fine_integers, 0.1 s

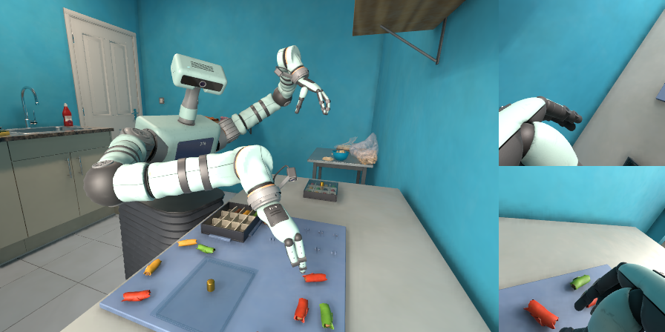R 723 -281 55, 24 25 -94, 71 -70 -1, 14, tips 13 21 104, 13 58 106, 5 37 63. L 561 159 318, 0 0 -100, -100 0 0, 81, tips 13 10 103, 18 -89 104, 3 -90 105. Camera 868 -657 329, -55 80 -24, 82 57 2
72328,-28074,5496,-27322,-11395,-4884,1375,1286,2092,10425,1257,5776,10552,519,3676,6256,56149,15885,31764,22210,-22218,-4,8060,1273,1032,10332,1781,-8903,10426,342,-8952,10525

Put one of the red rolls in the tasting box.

72674,-28172,5210,-27364,-11196,-5146,1340,1299,2119,10427,1241,5743,10549,536,3628,6245,56134,15901,31769,22209,-22217,-2,8060,1273,1032,10332,1781,-8903,10426,342,-8952,10525
